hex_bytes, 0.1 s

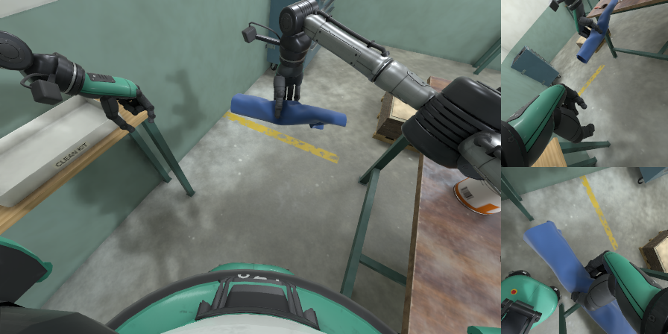R 81 372 437, -5 82 -57, 7 57 82, 26, tips 20 18 125, 20 62 127, 3 57 127, -13 55 122, -28 51 110. L -277 333 352, 0 100 -1, -76 0 -65, 20, tips 15 -22 124, 16 -72 125, 6 -43 74, -10 -41 66, -21 -39 60. Base. Head 4 52. Camera 526, 0 83 55, 100 0 0

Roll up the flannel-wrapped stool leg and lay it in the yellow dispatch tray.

800800800800800800E0C800800800800800800800800800800800800800800800800800800800800800C9A8008008008008008008008008008008008008008008008448057E5800800
